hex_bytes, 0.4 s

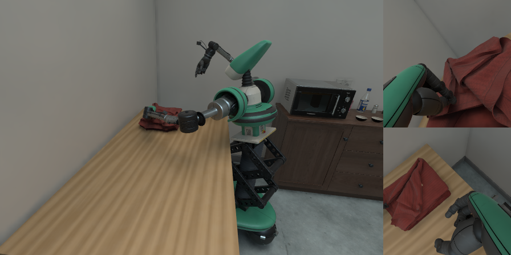R 57 268 1507, -26 73 -63, -33 54 77, 27, tips 15 18 124, 15 76 125, 6 43 74, -10 40 66, -21 39 59. L -239 550 1333, -3 84 54, 8 54 -84, 0, tips 11 -51 122, 22 -42 123, 6 -46 63, -10 -43 56, -22 -42 51. Base. Camera 1434, 2 42 91, 100 -4 0

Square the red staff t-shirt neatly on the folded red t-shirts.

800800800800800800B7A80080080080080080080080080080080080080080080078E7CB8507EF801824FFF800800800800800800800800800800800800800800800800800800
